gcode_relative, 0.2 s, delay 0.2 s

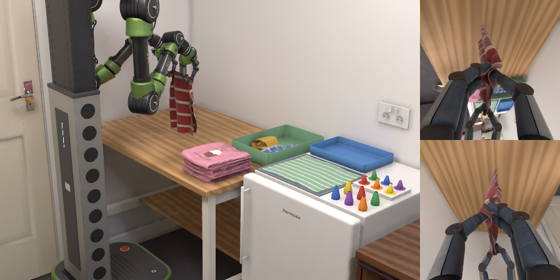R 437 -45 320, 21 20 -96, -98 2 -21, 0, tips 0 -8 145, 12 3 147, -12 3 147. L 437 105 319, 20 -21 -96, 98 3 20, 0, tips 0 6 145, 12 -6 147, -12 -4 147. Base. Camera -1126 -2222 956, 58 75 -33, 79 -61 0

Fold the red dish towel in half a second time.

G4 P0
